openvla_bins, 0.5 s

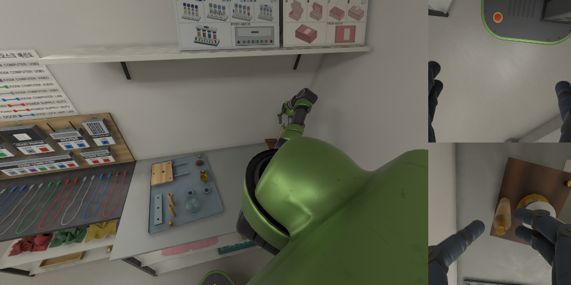R 451 -118 928, 7 68 73, 40 65 -65, 34, tips 0 -26 145, 12 25 147, -12 25 146. L -183 804 407, -9 70 71, 72 54 -44, 126, tips 0 75 145, 12 -74 147, -12 -74 147. Base. Head -47 41. Camera 1616, 0 -76 -65

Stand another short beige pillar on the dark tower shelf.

93 118 94 126 117 121 72 128 127 128 128 128 128 128 128 128 128 128 128 128 128 128 255 128 128 128 128 128 128 128 128 128 128 128 128 128 128
